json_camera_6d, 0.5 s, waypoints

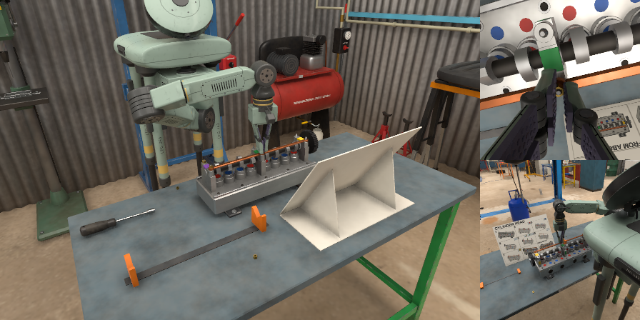R 76 -45 1082, 3 88 47, 96 -15 22, 6. Base. Camera 652, -3 -88 -47
{"arm": {"position": [0.076, -0.045, 1.082], "rotation": [-0.269, -0.444, 0.855, 0.963, -0.150, 0.225], "gripper": 0.006}, "base": [0.000, 0.000, 0.000]}

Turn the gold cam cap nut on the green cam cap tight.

{"arm": {"position": [0.076, -0.043, 1.082], "rotation": [0.147, -0.460, 0.875, 0.989, 0.043, -0.143], "gripper": 0.000}, "base": [0.000, 0.000, 0.000]}
